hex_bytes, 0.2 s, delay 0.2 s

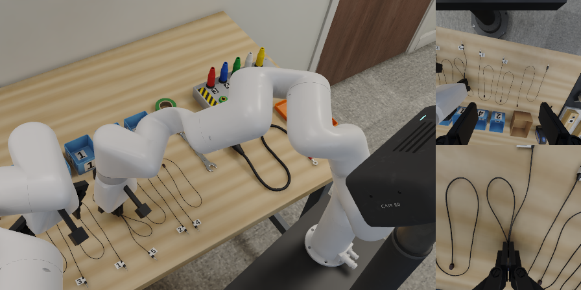R -126 1161 709, 0 100 0, -63 0 -78, 2. L -220 962 536, 0 100 0, -70 0 -71, 89. Camera 1193, 9 78 62, 99 -11 0

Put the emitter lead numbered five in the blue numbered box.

8027FC7E9800800800F44800800800800800800000
